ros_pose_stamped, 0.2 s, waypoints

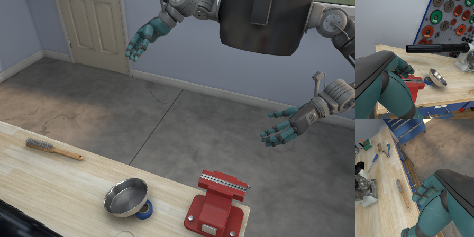R 490 -325 406, 84 -12 -53, -40 -81 -44, 56, tips 15 12 124, 21 81 126, 4 83 125, -12 84 122. L 489 132 255, 0 -82 -57, -100 3 -6, 96, tips 15 12 123, 21 -106 124, 4 -106 125, -13 -107 122. Camera 1178 121 813, -70 -30 -65, -39 92 0
right_pose: {position: {x: 0.4901, y: -0.3245, z: 0.4057}, orientation: {x: -0.825, y: 0.295, z: -0.473, w: 0.096}}
right_gripper: {position: 0.0556}
right_thumb: {thumb_x: 0.0151, thumb_y: 0.0117, thumb_z: 0.1244}
right_index: {index_x: 0.0210, index_y: 0.0814, index_z: 0.1256}
right_middle: {middle_x: 0.0040, middle_y: 0.0833, middle_z: 0.1254}
right_ring: {ring_x: -0.0125, ring_y: 0.0838, ring_z: 0.1217}
left_pose: {position: {x: 0.4889, y: 0.1315, z: 0.2547}, orientation: {x: 0.607, y: -0.646, z: 0.339, w: 0.315}}
left_gripper: {position: 0.0960}
left_thumb: {thumb_x: 0.0150, thumb_y: 0.0120, thumb_z: 0.1231}
left_index: {index_x: 0.0211, index_y: -0.1056, index_z: 0.1242}
left_middle: {middle_x: 0.0040, middle_y: -0.1062, middle_z: 0.1253}
left_ring: {ring_x: -0.0126, ring_y: -0.1069, ring_z: 0.1215}

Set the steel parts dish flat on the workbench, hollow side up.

right_pose: {position: {x: 0.5092, y: -0.3175, z: 0.3791}, orientation: {x: -0.755, y: 0.429, z: -0.460, w: 0.185}}
right_gripper: {position: 0.0367}
right_thumb: {thumb_x: 0.0151, thumb_y: 0.0217, thumb_z: 0.1244}
right_index: {index_x: 0.0210, index_y: 0.0714, index_z: 0.1256}
right_middle: {middle_x: 0.0040, middle_y: 0.0713, middle_z: 0.1254}
right_ring: {ring_x: -0.0125, ring_y: 0.0718, ring_z: 0.1217}
left_pose: {position: {x: 0.4889, y: 0.1315, z: 0.2548}, orientation: {x: 0.607, y: -0.646, z: 0.339, w: 0.315}}
